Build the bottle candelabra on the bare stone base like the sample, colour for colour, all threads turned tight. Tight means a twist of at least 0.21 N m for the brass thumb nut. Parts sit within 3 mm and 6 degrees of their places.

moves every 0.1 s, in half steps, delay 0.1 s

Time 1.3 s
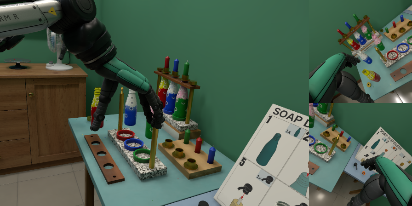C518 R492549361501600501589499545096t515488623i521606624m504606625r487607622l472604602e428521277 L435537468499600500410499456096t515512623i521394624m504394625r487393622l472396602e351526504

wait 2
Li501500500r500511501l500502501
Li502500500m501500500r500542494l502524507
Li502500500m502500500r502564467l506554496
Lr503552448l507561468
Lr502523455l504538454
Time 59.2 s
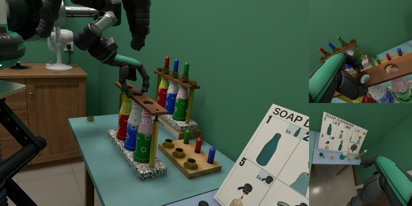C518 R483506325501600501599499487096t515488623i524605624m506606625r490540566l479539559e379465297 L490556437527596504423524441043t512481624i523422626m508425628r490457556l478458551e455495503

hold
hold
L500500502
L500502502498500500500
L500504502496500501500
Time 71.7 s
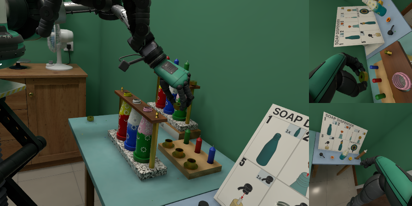C518 R483506325501600501599499487096t515488623i524605624m506606625r490540566l479539559e379464297 L520557421531590532428501569021t515470624i524433625m506435625r490458556l478458551e456487498

L445468427500512500500e508478465
L460490446500508500500
L475508467
L488510486498502500500
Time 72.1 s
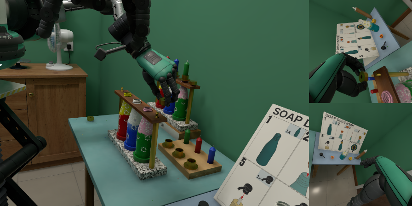C518 R483507325501600501599499487096t515488623i524605624m506606625r490540566l479539559e379465297 L509553408533589530433500574021t515470624i524433625m506435625r490458556l478458551e457485492

L495504497498502500500
L500500502
hold
hold
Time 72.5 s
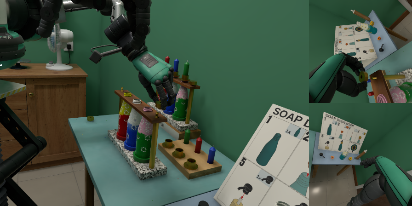C518 R483506325501600501599499487096t515488623i524605624m506606625r490540566l479539559e379465297 L509554407533590529434500575021t515470624i524433625m506435625r490458556l478458551e457485492

L496502501499500502500
L495504503495500503500
L493504506495500503500
L493504504495500503500
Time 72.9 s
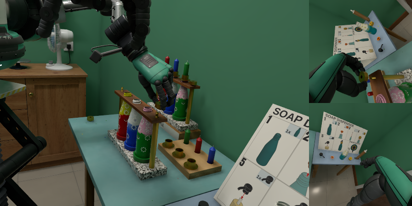C518 R483507325501600501599499487096t515488623i524605624m506606625r490540566l479539559e379465297 L508554407532591527434501575021t515470624i524433625m506435625r490458556l478458551e457486493

L492504502495502503500
L495504503495502503500
L497506503
L498510500498500500500
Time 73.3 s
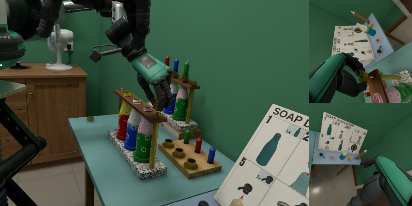C518 R483506325501600501599499487096t515488623i524605624m506606625r490540566l479539559e379465297 L507555408530592524434502575021t515470624i524433625m506435625r490458556l478458551e457487495

L500512500
L500510500
L500510500
L500510500
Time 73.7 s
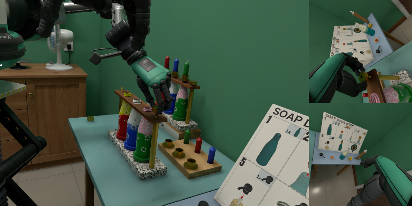C518 R483506325501600501599499487096t515488623i524605624m506606625r490540566l479539559e379465297 L507558408530593523434502575021t515470624i524433625m506435625r490458556l478458551e457488495

L500510500t502487497i498509498r499499500
L500508500
L500506500
L500500500
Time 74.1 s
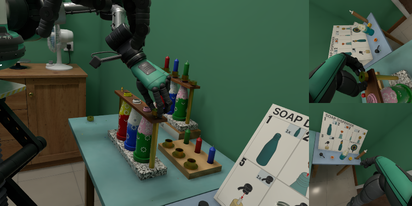C518 R483506325501600501599499487096t515488623i524605624m506606625r490540566l479539559e379465297 L507560408530593523434502575021t515471624i524434625m506435625r489457556l478458551e457489495

hold
L500500502
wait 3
Li499508497m501505498
L500498502t501494498i499504499m500503499
Lt500501500i500500501m499500500
Li500499500m499499500
L500496502t500502500i500499500m500498500
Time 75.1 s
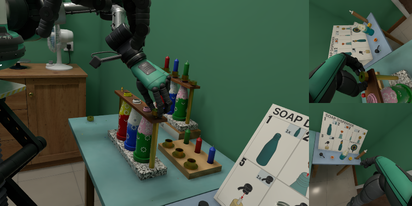C518 R483506325501600501599499487096t515488623i524605624m506606625r490540566l479539559e379465297 L507559408530593523434502575023t515472624i524432626m505434625r489457556l478458551e457489495

L500494500t500502500i500498499m500498500
L498492500t500503500i500497500m500497500
L498478500t500508500i500493500m500493500r500501504l500501501
L499462504i500495500m501494500l501502505
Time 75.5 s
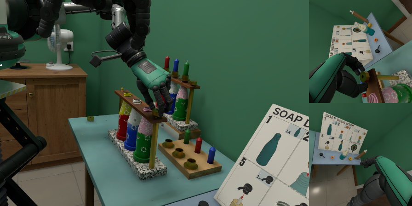C518 R483506325501600501599499487096t515488623i524605624m506606625r490540566l479539559e379465297 L506558408530593523434502575029t515474624i524429625m505431625r489457556l478458551e457488496

L496456517499504502500r501503504l500501504
L491462537495508505500r500501505l501501506
L483476566494512508500m500499500r500501505
L479488590493514512500r500500504l501501504e443506594
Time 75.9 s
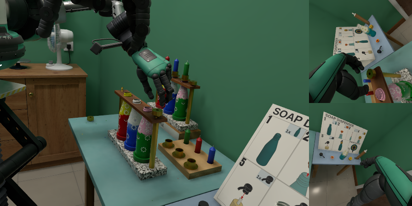C518 R483507325501600501599499487096t515488623i524605624m506606625r490540566l479539559e379465297 L505550413529594520437503578040t515480624i524425625m506426625r490460562l478460556e452486506

L474500605493516514500i500501500l500500502e430514600
L474504610491518515500r500500501l500500501e417520599
L472506612492520516500r500500501
L474508610492522516500
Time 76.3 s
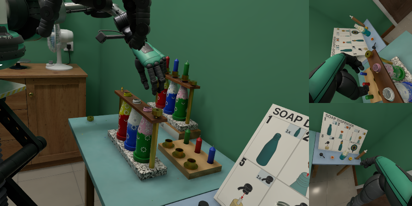C518 R483507325501600501599499487096t515488623i524605624m506606625r490540566l479539559e379465297 L500550435522597512447502585040t515481624i524426625m506425625r490460565l478461559e435491526

L476506611494522516500
L474508613494520518500
L474508611494520518500
L474508610496520517500
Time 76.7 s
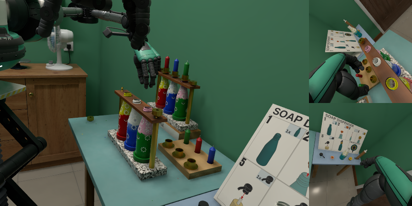C518 R483506325501600501599499487096t515488623i524605624m506606625r490540566l479539559e379465297 L495551457512599504460501592040t515481624i524426625m506425625r490460566l479461559e419499537

L475510609496520517500
L478508602498518515500
L481506581499512511500
L485504557500508508500
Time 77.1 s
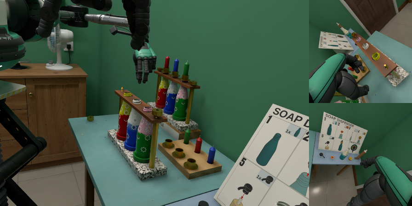C518 R483506325501600501599499487096t515488623i524605624m506606625r490540566l479539559e379465297 L490553479503600500472501596040t515481624i524426625m506425625r490460566l479461559e409502540

L493504531
L499502511501502504500
L500500502
hold
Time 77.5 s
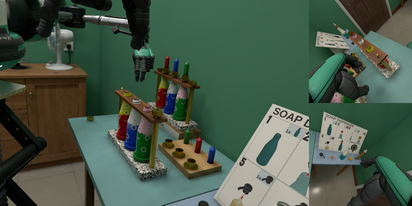C518 R483506325501600501599499487096t515488623i524605624m506606625r490540566l479539559e379465297 L488553484500600500474500597040t515481624i524426625m506425625r490460566l479461559e408503541

hold
B500497507
B501492519
B501486534
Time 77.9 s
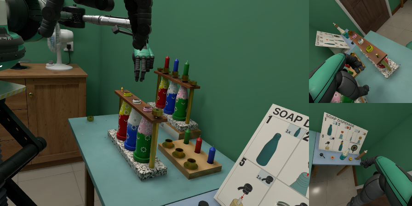C518 R484506326501600501599499488096t515488623i524605624m506606625r490540566l479539559e379465297 L487554485500600500473500596040t515481624i524426625m506425625r490460566l479461559e408503541

B502480546
B502476557
B503472566
B504470573
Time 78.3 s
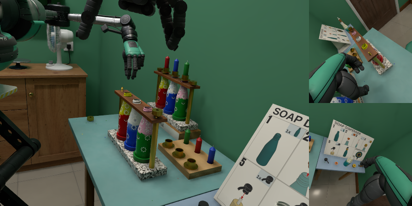C518 R495506334501600501600499503096t515488623i524605624m506606625r490540566l479539559e394465291 L476553492500600500460500592040t515481624i524426625m506425625r490460566l479461559e392503536

B504468577
B504467579
B504468577
B504470573
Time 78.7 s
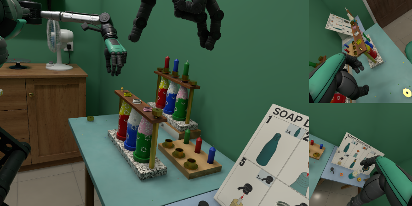C518 R513506351501600501596499527096t515488623i524605624m506606625r490540566l479539559e428465284 L455553499500600500438500579040t515481624i524426625m506425625r490460566l479461559e359503520

B503473566
B503476557
B502481545
B501486532
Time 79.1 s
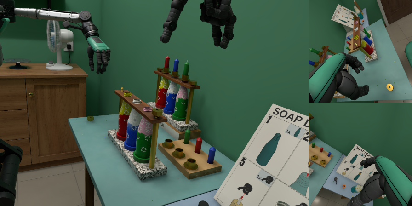C518 R521506364500600501591499542096t515488623i524605624m506606625r490540566l479539559e446465285 L441553501500600500427500568040t515481624i524426625m506425625r490460566l479461559e345503508

B500492518
hold
hold
hold
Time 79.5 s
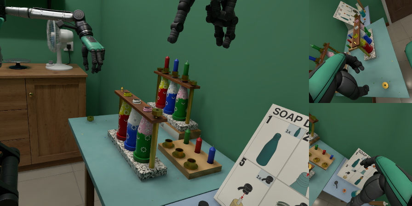C518 R523506368500600501589499546096t515488623i524605624m506606625r490540566l479539559e454465285 L437553501500600500424500565040t515481624i524426625m506425625r490460566l479461559e339503502

hold
hold
hold
hold
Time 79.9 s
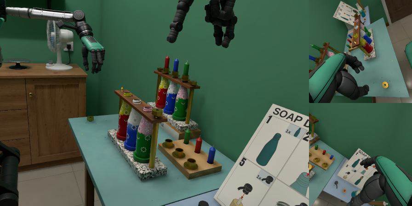C518 R524506368500600501589499546096t515488623i524605624m506606625r490540566l479539559e454465285 L437553501500600500424500565040t515481624i524426625m506425625r490460566l479461559e339503502

hold
hold
L500520500
L502542500
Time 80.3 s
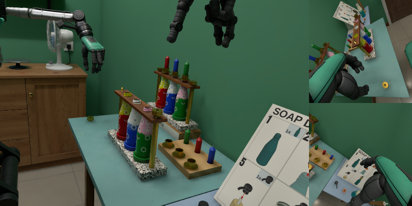C518 R523506368500600501589499546096t515488623i524605624m506606625r490540566l479539559e454465285 L437555502500600500424500565040t515481624i524426625m506425625r490460566l479461559e339503502

L502572500
L502592500
L501608498
L502610500
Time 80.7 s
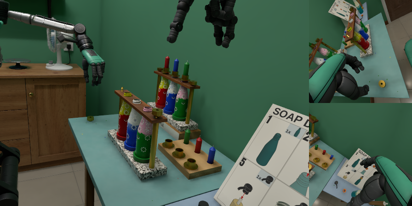C518 R523506368500600501589499546096t515488623i524605624m506606625r490540566l479539559e454465285 L438573501500600499424500565040t515481624i524426625m506425625r490460566l479461559e342504503

L502608500502502500500
L504600499
L501582498
L502558500e522504505
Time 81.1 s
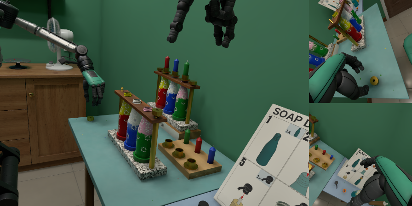C518 R524506368500600501589499546096t515488623i524605624m506606625r490540566l479539559e454465285 L438594501499600500425500566040t515481624i524426625m506425625r490460566l479461559e349507505

L500528500
L500508500
hold
hold
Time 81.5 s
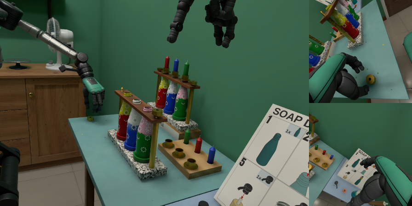C518 R523506368500600501589499546096t515488623i524605624m506606625r490540566l479539559e454465285 L438598501500600500424500565040t515481624i524426625m506425625r490460566l479461559e351507506

L499512496
L498528492500500498500
L499538494
L500538498
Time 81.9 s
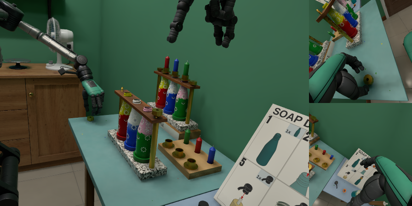C518 R523506368500600501589499546096t515488623i524605624m506606625r490540566l479539559e454465285 L438601500500600500424500565040t515481624i524426625m506425625r490460566l479461559e352508506

L500532500
L500522500
L500512500
hold
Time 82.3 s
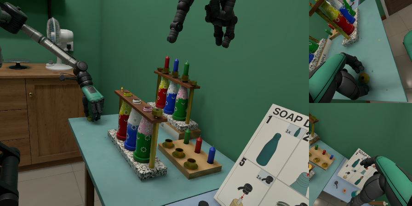C518 R523506368500600501589499546096t515488623i524605624m506606625r490540566l479539559e454465285 L438607500501600500424500565040t515481624i524426625m506425625r490460566l479461559e355510506

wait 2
Lt500495500i500505500m500505500
Lt500489500i500511500m500511500
Lt500494500i500506500m500506500
Lt500495499m500501499r500500499
